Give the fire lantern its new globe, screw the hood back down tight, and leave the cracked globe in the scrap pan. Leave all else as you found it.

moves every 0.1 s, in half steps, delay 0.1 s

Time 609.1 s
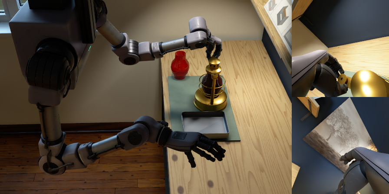C539 R544734462562572468570431481096t515488623i526605624m505606625r484606622l460602603e419742471 L572752639500600500421500438024t515474624i522433625m505436625r488457556l472460551e476728615

L498500501500616500500i500499500
L498500501498618501500i500501500m500499500
L497500500497620500500
L500498500497616500500
L500500500497612500500t500501501i500499501r500503510l501502509
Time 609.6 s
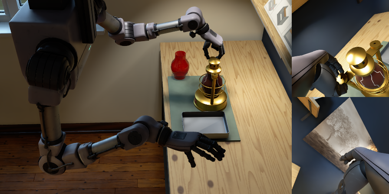C539 R544734462562572468570431481096t515488623i526605624m505606625r484606622l460602603e419742471 L571752639499600501406499535024t515472623i522432625m505434625r488457556l472460551e470717637

L499498498497572500500t500498501i500499500m500499500
L498498497496528498500i500499500
L497500500497506500500t500496500
L500500500498494501500t500496500
L503500500501456502500t500496500
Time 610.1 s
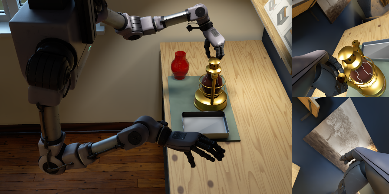C539 R544734462561572468570431481096t515488623i526605624m505606625r484606622l460602603e419742471 L571752639500600500429500570024t515470624i523430625m505432625r489460566l473462560e478711638

L502502499501412502500t500497499i500502500m500502500l500500499
L499502496499390498500t500493497i500504499m500503499r500500497l500500497
L502500496499384498500t501491497i500505499m500504499
L503498498499384498500t502490497i500504499r500500497l500500498
L504498499502384499500i500504499m500503499r500500497l500500498
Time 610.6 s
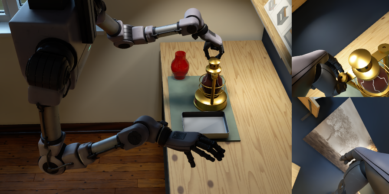C539 R544734462561572468570431481096t515488623i526605624m505606625r484606622l460602603e419742471 L571752640499600499400499496020t514468624i522432625m505435624r489460563l473462557e468720635

L506498498502380499500t502489497l500500498
L506498498503392500500t502492498i500502500
L504498499503430500500t501497499i500501500m500501500r500500501l500500501
L504498499503482500500t501500500i500499500m500499500
L501498502501542502500t501501500
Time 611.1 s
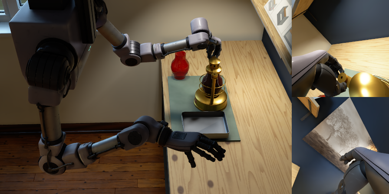C539 R544734462562572468570431481096t515488623i526605624m505606625r484606622l460602603e419742471 L572752639501600499435500424021t513470624i522432625m505435624r489460561l473462556e477728613

L500498500501588502500i500498500m500499500r500500501
L498498501500610500500t501500500m500499500
L497498500500616500500m500499500
L499498498499620498500t499500500m500499500
L499498498497618500500
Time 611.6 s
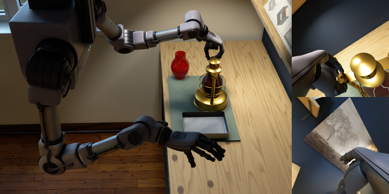C539 R544734462562572468570431481096t515488623i526605624m505606625r484606622l460602603e419742471 L572752639499600501400499494024t515471624i523430625m505433625r489460562l473462556e469723630

L498500501497620500500i500501500
L498500501497612500500t501500500i500500501m500499500r500500504l500500503
L499500498496570498500t501497500i500499500
Li500499500
L497500500t501501500i500501500m500499500
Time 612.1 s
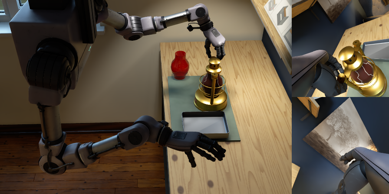C539 R544734462562572468570431481096t515488623i526605624m505606625r484606622l460602603e419742471 L572752639500600500429500570025t515470624i523430625m505431625r489460566l473462559e478711638

L500498500500494500500t501498499i500504500m500502500r500500499
L502498499501456502500t501493498i499506499m500505499r500500497l500500498
L500502500501412502500t501489497i500506498m500506498
L499502498500388500500r500500497l500500497
L500502500499384498500i500505499r500500497
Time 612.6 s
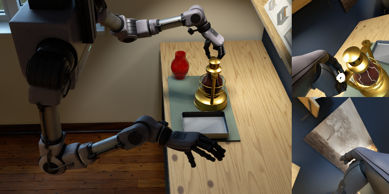C539 R544734462562572468570431481096t515488623i526605624m505606625r484606622l460602603e419742471 L572752639499600500407499536020t515468623i522433625m505432625r489460563l473462557e473714639

L503500500499384498500m500506499r500500497l500500498
L501500502502384499500r500500497l500500498
L502500503503382500500r500499497l500500498
L502500503501390502500t500493498i500504499m500503499r500500498
L500500503502428503500t500497500i500501500m500501500r500500501l500500501
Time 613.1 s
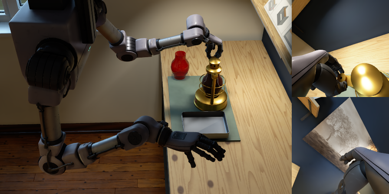C539 R544734462561572467570431481096t515488623i526605624m505606625r484606622l460602603e419742471 L572752639501600499421500439020t516468624i522433625m505433625r488459558l473462554e472727620

L500500503504480502500t500499500i500499500m500499500
L498500504503542500500t500500499i500499500m500499500r500500502
L497500502501586502500t500500499i500499500m500498500
L497500502501612502500i500499500
L498498501500618500500i500499500m500500499
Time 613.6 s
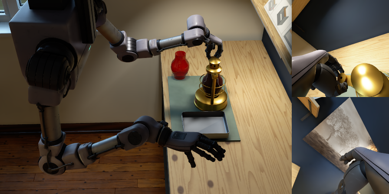C539 R544734462562572468570431481096t515488623i526605624m505606625r484606622l460602603e419742471 L572752639499600500411500454024t516471623i522431625m505431625r489460560l473462555e473727619

L499498498499618498500m500501500
L497498500497616500500
L498500501497618500500m500501500
L501498502497610500500t499503501m500499500r500500506l500501504
L500498497496574498500t499499501i500499500
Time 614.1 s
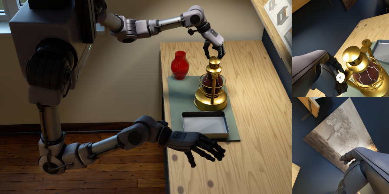C539 R544734462562572468570431481096t515488623i526605624m505606625r484606622l460602603e419742471 L571752640499600501415498552024t516470623i523430625m505431625r489460561l473462555e472715638

Lr500500504l500500503
Lt500497500
Li500499500
Lt500497499i500502500m500502499r500500499
Lt501492498i500504500m500505499r500500497l500500498
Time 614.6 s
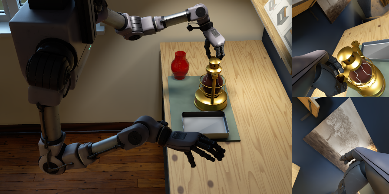C539 R544734462562572468570431481096t515488623i526605624m505606625r484606622l460602603e419742471 L571752639500600500429500570025t515469624i523429625m505430625r489460566l473462559e479711638

Lt501489497i500506499m500506499
Lt501491497i500503499m500504499r500500497l500500497
L503498500t500491497i500503499m500505498r500500497
Li500502500l500500498
Lr500500497l500500498
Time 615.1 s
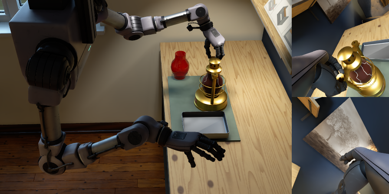C539 R544734462561572468570431481096t515488623i526605624m505606625r484606622l460602603e419742471 L571752639499600500429500570020t515468624i522434624m505432625r489460561l473462556e479711638

Lt501489498m500506499l500500498
Lt501489497r500499497l500499498
Li500502499l500499498
L503498500500498500500t500494499i500501500m500503499r500500499l500500499
Lt499500500i500500501m500500499r500501502l500501501
